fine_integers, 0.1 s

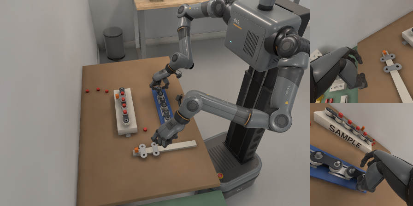R 445 -246 50, 2 -1 -100, 90 -43 2, 16, tips 17 24 107, 26 69 109, 6 44 70, -13 41 62. L 633 196 166, 0 0 -100, -100 -4 0, 18, tips 17 -23 108, 26 -70 110, 6 -44 74, -13 -40 67. Base. Camera 942 764 1012, -30 -66 -69, -90 43 -2
44523,-24598,5036,26442,16651,246,1591,1680,2412,10738,2594,6868,10918,560,4438,7017,-1325,4073,6214,63316,19552,16579,-22604,21806,82,1753,1695,-2295,10758,2603,-6971,10953,560,-4426,7427,-1312,-4038,6677,0,0,0

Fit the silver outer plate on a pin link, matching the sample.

46538,-25945,7622,26436,16662,231,1604,1688,2379,10741,2651,6906,10916,560,4419,7362,-1332,4010,6588,63754,16748,12416,-22104,22287,3,1767,1701,-2284,10758,2539,-6895,10946,560,-4427,7437,-1329,-4036,6687,-12,-1,0
